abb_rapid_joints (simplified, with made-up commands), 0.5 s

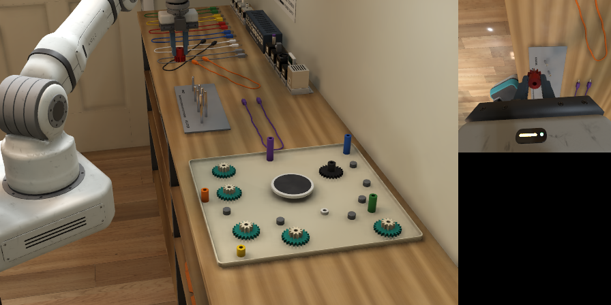R joints -34 66 40 0 74 149, 678 421 146, 0 1 -100, 91 -41 0, 24. Torso joints 580. Base. Camera -323 -1131 837, 53 69 -49, 79 -61 -1
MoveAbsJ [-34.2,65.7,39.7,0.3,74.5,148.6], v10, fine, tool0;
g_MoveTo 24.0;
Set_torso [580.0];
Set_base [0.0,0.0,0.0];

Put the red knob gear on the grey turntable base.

MoveAbsJ [-31.2,65.0,41.1,0.1,73.5,148.9], v40, fine, tool0;
g_MoveTo 14.9;
Set_base [3.2,-2.3,2.1];
